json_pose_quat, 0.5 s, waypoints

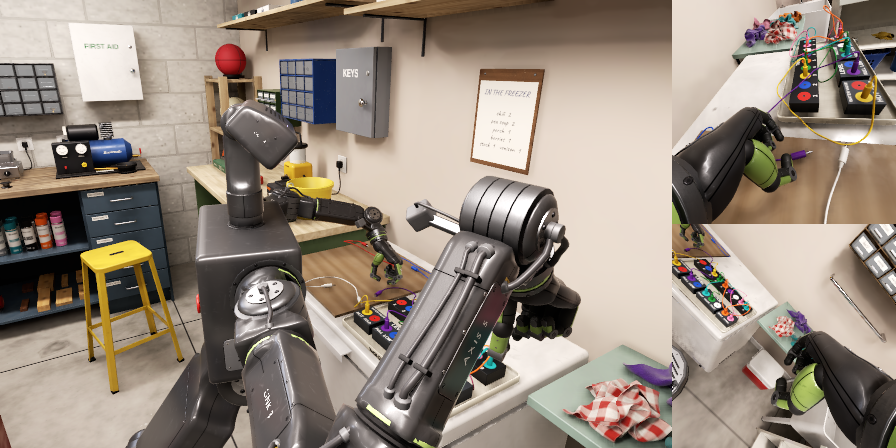R 303 -401 368, 0 0 -100, 87 49 0, 12, tips 18 28 107, 17 66 108, 6 44 74, -10 40 66, -21 39 60. L 446 364 42, -32 -28 -90, -67 75 0, 11, tips 17 -28 106, 17 -66 108, 6 -43 74, -10 -41 66, -22 -40 59. Base. Camera -14 -766 686, 25 91 -34, 97 -26 0
{"right": {"position": [0.303, -0.401, 0.368], "rotation": [0.002, -0.503, -0.864, 0.000], "gripper": 0.012, "thumb": [0.018, 0.028, 0.107], "index": [0.017, 0.066, 0.108], "middle": [0.006, 0.044, 0.074], "ring": [-0.010, 0.040, 0.066], "little": [-0.021, 0.039, 0.060]}, "left": {"position": [0.446, 0.364, 0.042], "rotation": [0.205, 0.349, -0.911, 0.076], "gripper": 0.011, "thumb": [0.017, -0.028, 0.106], "index": [0.017, -0.066, 0.108], "middle": [0.006, -0.043, 0.074], "ring": [-0.010, -0.041, 0.066], "little": [-0.022, -0.040, 0.059]}, "base": [0.000, 0.000, 0.000]}

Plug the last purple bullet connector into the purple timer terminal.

{"right": {"position": [0.302, -0.401, 0.368], "thumb": [0.017, 0.028, 0.107], "index": [0.018, 0.066, 0.108], "middle": [0.006, 0.043, 0.074], "ring": [-0.010, 0.040, 0.065]}, "left": {"position": [0.446, 0.369, 0.029], "gripper": 0.012, "thumb": [0.017, -0.028, 0.107], "little": [-0.022, -0.040, 0.060]}}
